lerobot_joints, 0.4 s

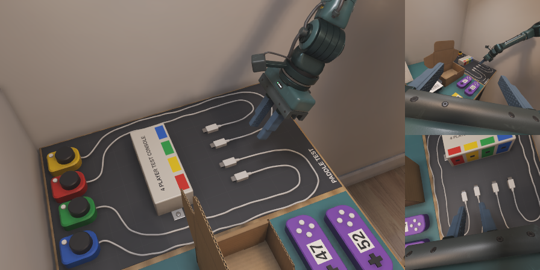R joints -19 100 -21 109 49 -30 67, 395 -509 115, 46 -15 -87, -30 -95 1, 27. L joints 10 22 -2 129 -90 70 -37, 384 71 353, 25 -96 -12, -97 -25 1, 110. Torso joints 486. Base. Camera 794 -154 711, -38 -53 -76, -79 62 -4
{"right_j1.pos": -19.3, "right_j2.pos": 100.2, "right_j3.pos": -21.4, "right_j4.pos": 108.9, "right_j5.pos": 49.0, "right_j6.pos": -30.2, "right_j7.pos": 67.3, "right_grip.pos": 25, "left_j1.pos": 10.0, "left_j2.pos": 22.4, "left_j3.pos": -2.2, "left_j4.pos": 129.3, "left_j5.pos": -89.6, "left_j6.pos": 70.2, "left_j7.pos": -36.7, "left_grip.pos": 100, "t1.pos": 485.6, "forward.pos": 0.0, "left.pos": 0.0, "turn_left.pos": 0.0}

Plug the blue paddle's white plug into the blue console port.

{"right_j1.pos": -17.5, "right_j2.pos": 84.5, "right_j3.pos": -18.2, "right_j4.pos": 102.9, "right_j5.pos": 41.9, "right_j6.pos": -35.1, "right_j7.pos": 60.2, "right_grip.pos": 25, "left_j1.pos": 10.0, "left_j2.pos": 22.4, "left_j3.pos": -2.2, "left_j4.pos": 129.3, "left_j5.pos": -89.6, "left_j6.pos": 70.2, "left_j7.pos": -36.8, "left_grip.pos": 100, "t1.pos": 485.7, "forward.pos": -0.1, "left.pos": -0.1, "turn_left.pos": 0.0}
